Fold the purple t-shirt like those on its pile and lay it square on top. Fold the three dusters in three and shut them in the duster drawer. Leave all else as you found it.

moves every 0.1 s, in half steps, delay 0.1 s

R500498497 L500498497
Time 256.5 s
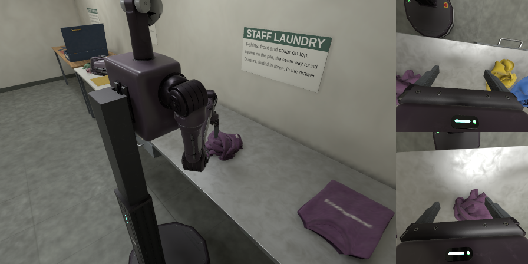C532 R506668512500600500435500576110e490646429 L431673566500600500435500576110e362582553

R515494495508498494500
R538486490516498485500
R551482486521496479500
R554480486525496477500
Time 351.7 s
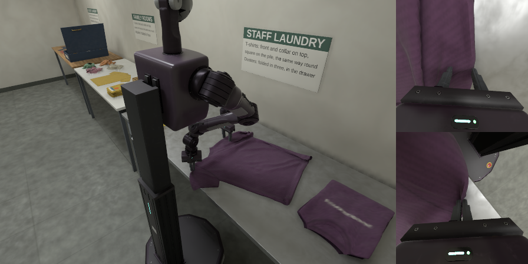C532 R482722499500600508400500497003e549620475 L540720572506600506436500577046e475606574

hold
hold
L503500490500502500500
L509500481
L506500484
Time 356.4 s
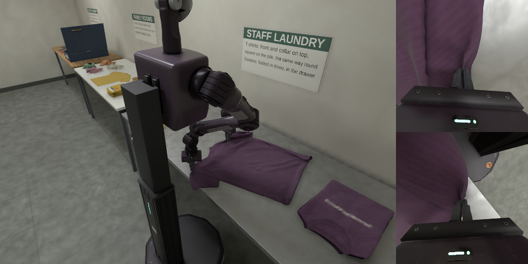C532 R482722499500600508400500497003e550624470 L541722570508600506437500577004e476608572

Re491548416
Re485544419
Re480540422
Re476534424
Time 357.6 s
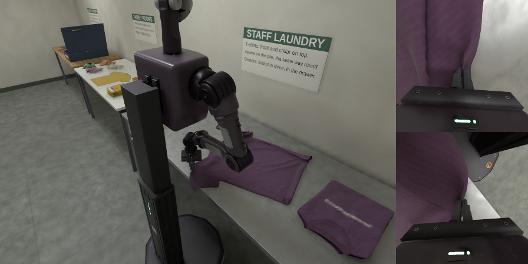C532 R482720499500600509400500497003e534644427 L542720571507600506437500577004e476608573

R492454509 L510452513500500503500
R487454518507498501500 L508452518503498503500
R478454529513492500500 L511452528509498502500
R474454536514488502500 L511454533510498503500
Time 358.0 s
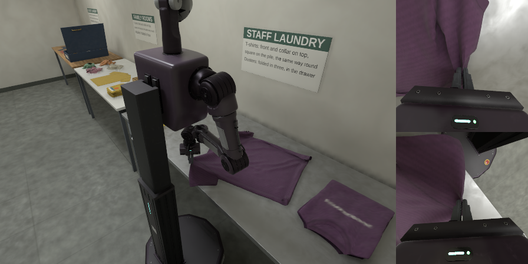C532 R480710503499599512400500496003e529645425 L544710575506600507436498577004e476603575

R473452537516488503500 L510452535512500505500
R472452536516488503500 L510452535512500505500e521470500
R472452536516488503500 L511452533512498505500
R473454535516488503500 L511452533513498503500
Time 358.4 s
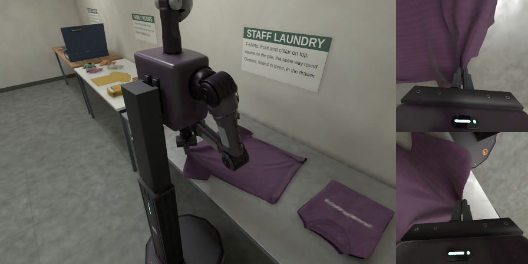C532 R474698512496597525401499485003e530645431 L547698584503599517436489576004e480595576

R473454535516488503500 L508452533513498503500
R473452535516488503500 L508452533512498505500
R473454532514488502500 L510452535512498505500
R480468520510492501500 L507468522509500502500
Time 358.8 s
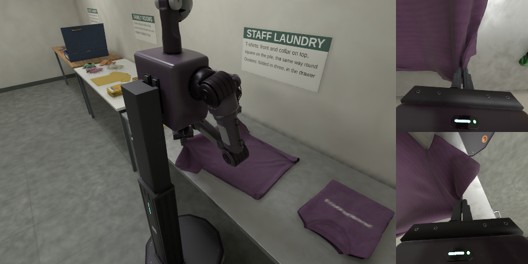C532 R469689519492594534403500477003e531645436 L549689590500597524435482574004e481592576

R492488506 L502486507
hold
R500500497502500501500
hold
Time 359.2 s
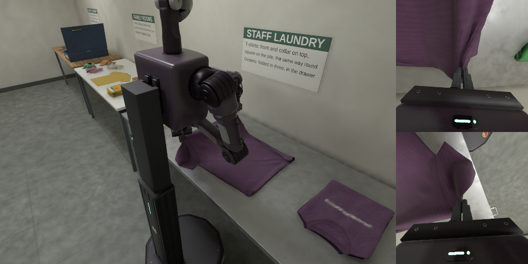C532 R467686522491593537403500475003e531644439 L550687593500596526435480573004e483590576

hold
hold
hold
hold
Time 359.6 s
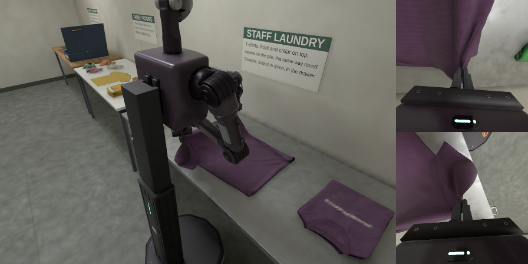C532 R467686522491592537403500475003e532644439 L550687593500596526435480573004e483590576

hold
hold
R487516515507492504500 L490516515504498501500
R475536532515482507500 L480534533509498502500
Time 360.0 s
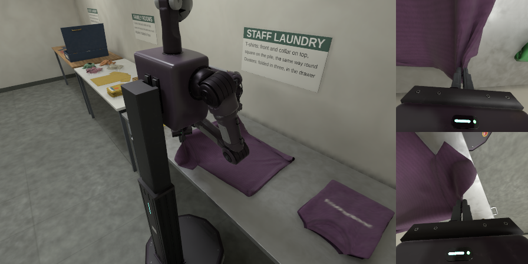C532 R466688523489592539404500473003e535643442 L549688594499596527435479573004e483590576

R475544539518480507500 L478542541510498503500
R475542539518480507500 L476540543510498503500
R474540536519480509500 L477538539511498502500
R474540533518480510500 L476540534511500502500
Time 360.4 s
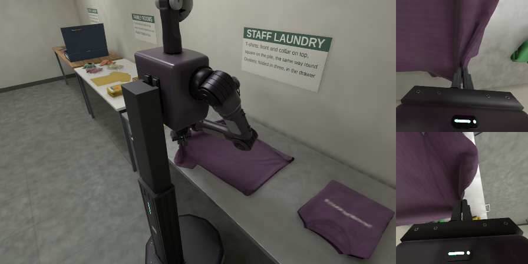C532 R462696531480586547408500461003e543637452 L545697603496594533435473571004e482594575

R479544527512486505500 L481542528507500501500
R483546520 L485544521
R486550517 L487546518
R488548514 L490546515
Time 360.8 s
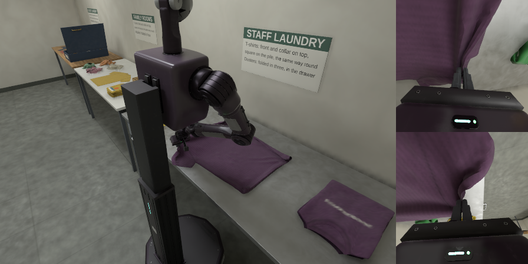C532 R458706538474582551411501454003e542635458 L541707609495593537435470569004e483600572

R493540505e484502513 L495540506
R498532496 L501530496
R502528491 L504526493
R502526491 L502524494
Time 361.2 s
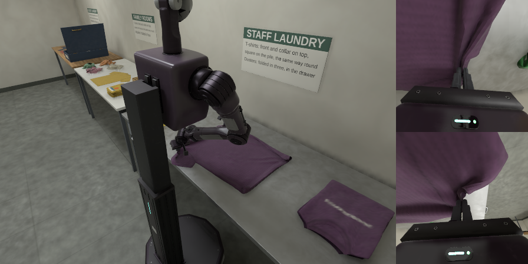C532 R457715539474582551411500454003e538636461 L541715610496593536435470569004e486606566

R501516493 L502512494
L498500496
hold
hold
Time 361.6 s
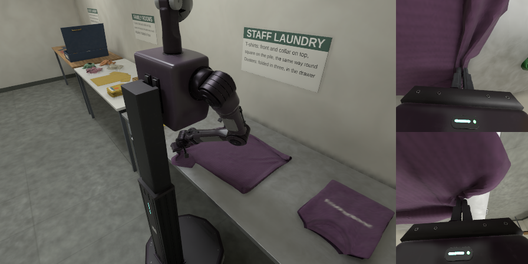C532 R458718538474582551411500454003e537637460 L541718610496593537435470569004e488609561

hold
hold
hold
L498496496
hold
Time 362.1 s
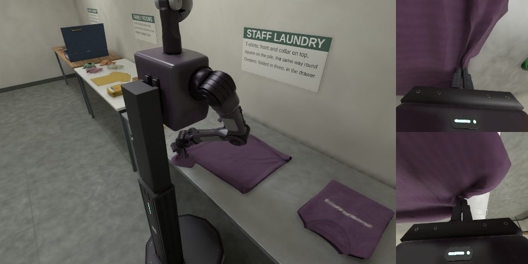C532 R458718538474582551411500454003e537637460 L541718610496593537435470569004e488609561

hold
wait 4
R498500496500500500536 L498496496500500500535
hold
hold
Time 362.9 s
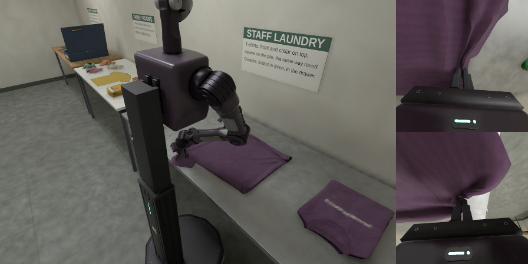C532 R458718538474582551411500454003e537637460 L541718610496593536435470569004e488609561

R500498497
hold
L495496496
hold
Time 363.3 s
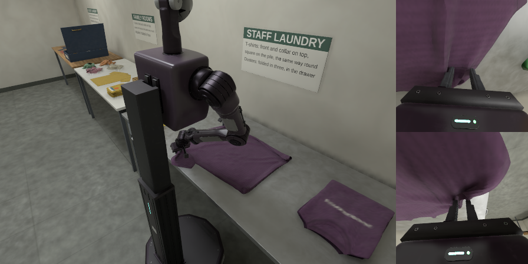C532 R457718538474582551411500454026e537637460 L541718610496593536435470569039e489609560

hold
hold
hold
R504488493500500500505 L498484490500500500505
R510468479 L499464483e490470533
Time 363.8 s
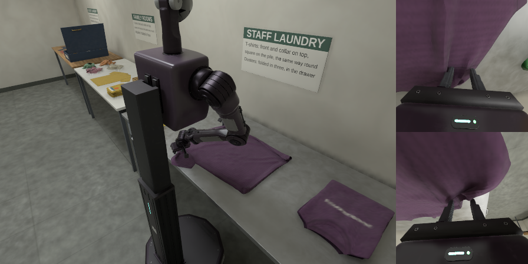C532 R458718538474582551411500454039e537637460 L541718610496593536435470569039e489609561

R514456472 L500448479
R515454468 L501444474
R533458471496506499516 L497444476498500499516
R563468475487516497500e538494465 L486448480491504495500
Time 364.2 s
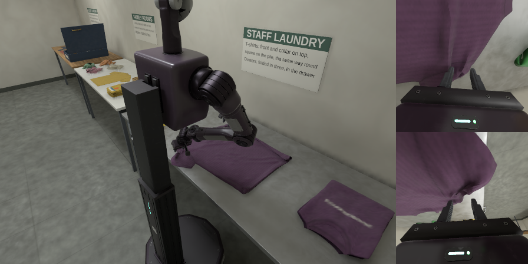C532 R461709532474583550411500454051e544635456 L542708606496593536435470570039e484601570

R585476475483522496500e534496458 L480450483487508494500
R590478475480526496500e525500450 L476450485485508493500
R590478475478526495500 L479450482485506490500
R590478475478526495500 L479450482487508491500
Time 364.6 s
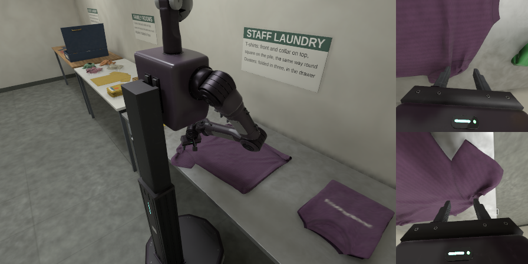C532 R479703527484589542405497470055e551634446 L537697602503596528437480575055e473593581

R589478474478526495500 L479450482485508493500
R590478472478524495500 L479450482485508493500
R593478472478524495500e470520482 L477452480485508493500e452472519
R592478473480526493500e466518503 L479452482487508491500e454472516
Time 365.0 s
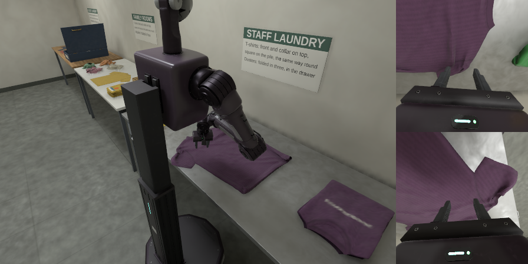C532 R499698521494595530401497489055e548638436 L533686599510598517441492580055e460587588

R579478478483524496522e505494528 L485458484490506494522
R561480481489518498500e558460542 L492474488
R556482485493516499500e579444537 L499486492497502500500
R556480485494516500500e574442524 L502486491
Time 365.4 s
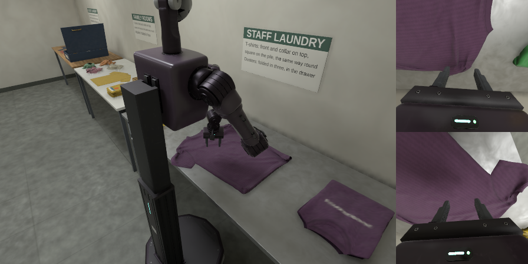C532 R515693517501598521400500505068e551635439 L530679596514598510444500583066e452582591

R565472482496518502500e570436513 L501482490500502500500
R575466480496520502500e570430502 L496480489500504500500
R581464480494522500500e566424496 L495478488
R579464481494522500500e562420493 L498478487500502500500
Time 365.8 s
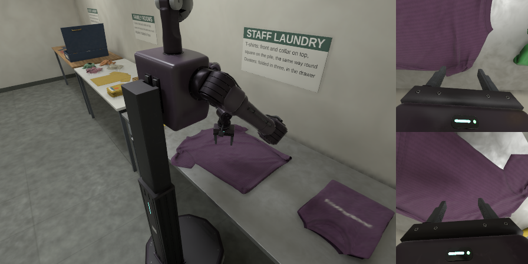C532 R530687514502598517402499519077e567622441 L530675595514599509446500584077e451581591

R581464483495522503500e556416487 L500480487502504501500
R582464481495524503500e548416484 L499480489502504501500
R582462481496524502500e541416480 L500478487500504500500
R581464480494522500500e534416482 L498478487
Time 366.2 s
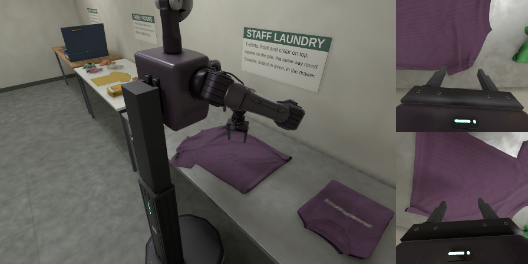C532 R548679510504599513407499536077e580604438 L530671593514599509448499585077e450579591

R579464481494522500500e527418484 L496478489500502500500
R579464481496522502500e519422484 L496480489500504500500
R581462483496522502500e514424483 L498480487
R574466485496520502500e508444488 L499480489500502500500
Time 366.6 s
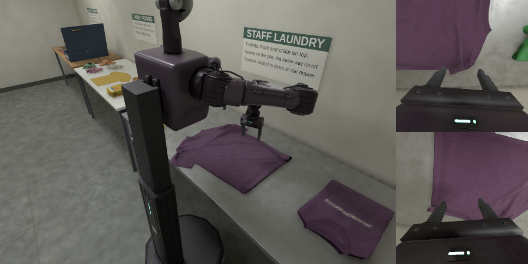C532 R566671505504600509414499552077e586586433 L530667591515599509450500586077e449577592

R542480488497512500500e502476494
R511494494e500494503
hold
hold
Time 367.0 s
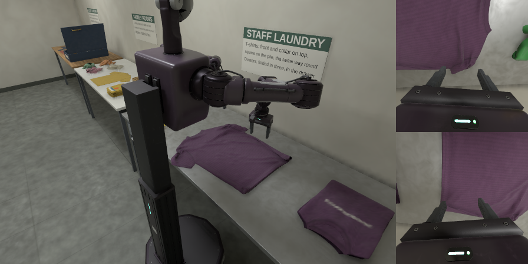C532 R574668503504600507419500558077e587578430 L530665589515599509450500587077e449577592

hold
R504498498501500498478 L499498502501504498467
R525492498504500498500 L505494515501514496500
R549486498507500495500 L511490530501524493500
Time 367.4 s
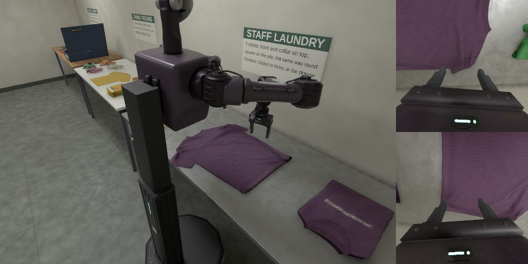C532 R575668504505600507418500558077e587578430 L530665590516598509453500588077e448577592

R562482498508500494500 L514490539502528491500
R562482498508500494500 L516492540503528490500
R561482500508500494500 L516490537502528489500
R562482498508500494500 L514490539501528490500
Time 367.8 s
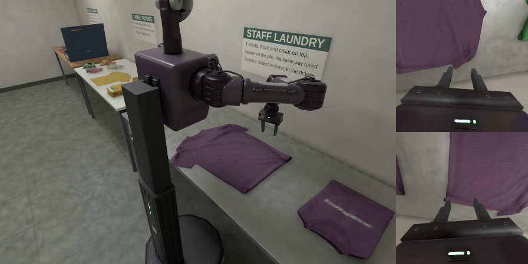C532 R588664503509599513419500558055e586576424 L534663599524597506472501596044e446576592

R561482497511500494500 L514490539502530491500
R559482498511500494500 L516490537502530491500
R561482497508500494500 L516488537503528490500
R562482498508500494500e499488492 L514488539503528490500
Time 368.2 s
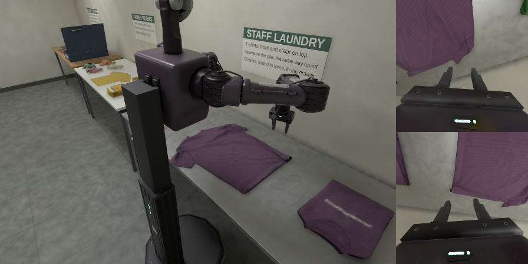C532 R602661503514597520418500558055e586575418 L538661608531595500494501600044e445576592

R561482500508500494500 L514490539502528491500
R557482499508500494500 L513490535502526491500
R534488497 L507494519501516493500
L500496506500506497500
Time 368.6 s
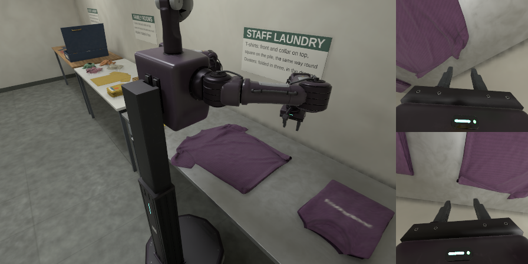C532 R615657503518595525418500558055e585573415 L541659616537593495514500599044e447575592

hold
hold
hold
hold
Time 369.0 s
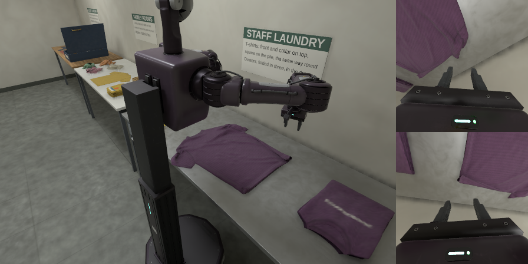C532 R615657503518595525418500558055e585573415 L541659616537593494516500599044e448575592

L497500497
R497500500 L497502497
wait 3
R497500497 L500500497
R497510497e502512507 L500508497e513504498
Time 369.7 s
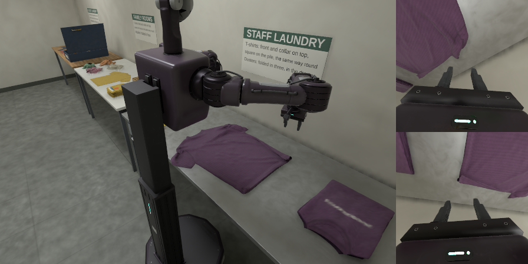C532 R615657503518595525418500558055e585573415 L541660616537593494515500599044e448575592

R498522499e502526507 L497522497e510518498
R498534499e501534508 L498532499e510532501
R498544499e502542507 L498544499e511544499
R498548499e502546507 L498548499e511548499
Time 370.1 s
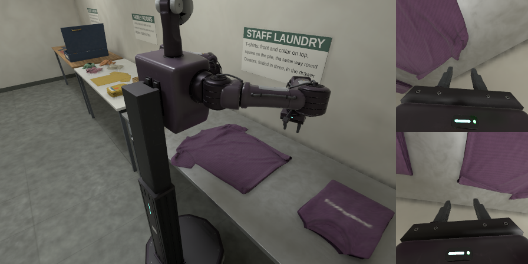C532 R615662503518595525418500558055e585578415 L541665616537593494515500599044e448579592

R498542499e502544507 L497542497e510546501
R497538497e502542507 L497538497e508542499
R497540497e502544507 L497540497e510544501
R497544497e502546507 L497544497e510546498
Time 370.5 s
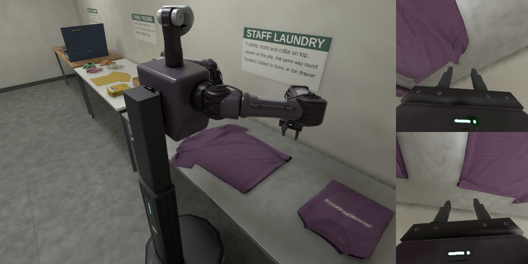C532 R615672503518595525418500558055e585588415 L541675616537593494515500599044e448588592

R498534499e502538507 L498534499e511540499
R498530499e502532507 L498530499e510532501
R498534499e502536507 L498534499e508538499
R497540497e502544507 L497540497e508546499
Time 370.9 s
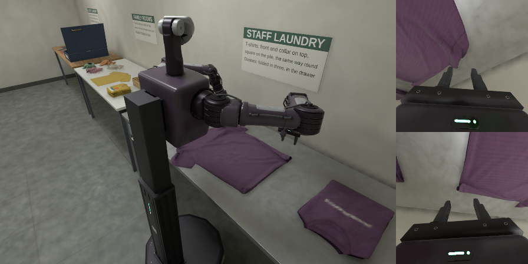C532 R615681503518595525418500558055e585596415 L541683616537593494515500599044e448597592

R498542499e502546507 L497542497e510548501
R498542499e502544507 L498542499e511544499
R498536499e502540507 L498536499e510538501
R498536499e500540506 L498536499e508540499
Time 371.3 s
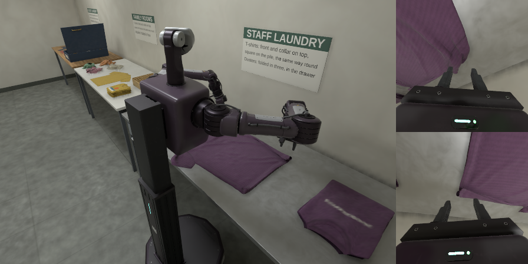C532 R615690503518595525418500558055e585605415 L541693616537593494515500599044e448606592

R497538497e500544506 L498536499e508544499
R498532499e500540506 L497532497e507542501
R498522499e500530506 L497522497e506530500
Le509516502
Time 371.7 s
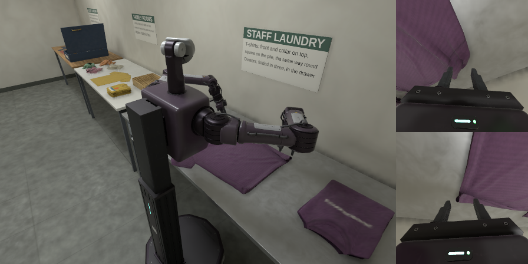C532 R615698503518595525418500558055e585614415 L541701616537593494515500599044e448615592

hold
hold
L498500499
hold
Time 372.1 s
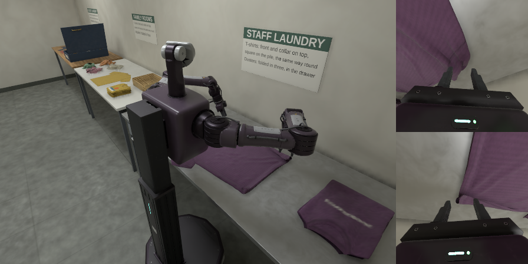C532 R615699503518595525418500558055e585616415 L541702616537593494515500599044e448617592

R500500500500500500513
R500502503497490500500 L503502497500504503500
R501504508493476499500 L505504497502508507500
R502504510493468499500 L507506498503510508500
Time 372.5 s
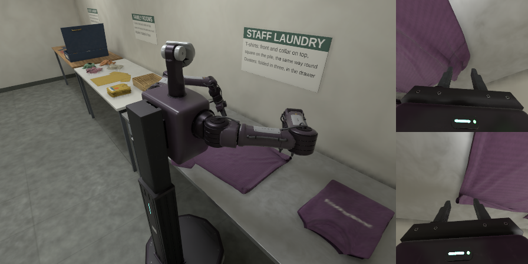C532 R615700503517595525417500555055e585616416 L541702616537593494517500599044e449617592

R502504510493466499500 L507506498503510508500
R502504510490468499500 L507506498503510508500
R502504510490468499500 L507504498503512508500
R502504510493468499500 L506506500502510507500
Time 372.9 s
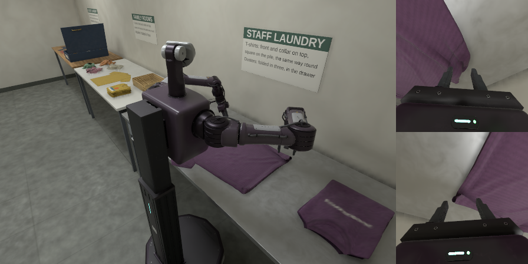C532 R616701506511597522406504533068e586615422 L543704616530595494524499597044e456616590

R502504510493468499500e501490538 L507506498502510507500
R502504510490468499500 L505506497503510508500
R503502508490468499500 L505506497503510508500
R503504508492466501500 L506506500503510508500
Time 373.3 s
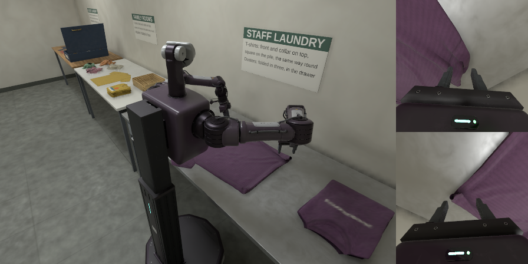C532 R617702509507598518400505508068e587614429 L545705616524597493532499595044e464616588

R503504508493466499500 L507504498503512508500
R502504510491468498500 L507504498503512508500
R502502510491468498500 L505504497503510508500
R502504510490468499500 L505506497502510507500
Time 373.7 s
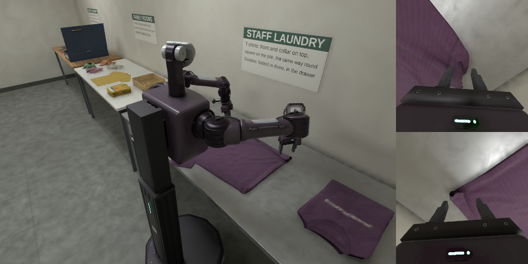C532 R619704511502599512402505479068e586612439 L547707616516598494541499591044e474616584

R502504510492468501500 L504506498502510507500
R503504508493468499500 L504506498503510508500
R503502508491468498500 L505506497503510508500
R503502508490468499500 L504506495503510508500
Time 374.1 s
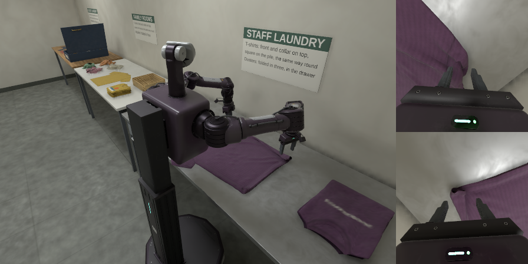C532 R620705513500600506410503456068e585612448 L549709616510599495548500588044e483617578

R503504508493468499500 L504506495505510507500
R500522506496478499500 L503516497502508504500
R497542500 L498532496
R497554497 L495542493
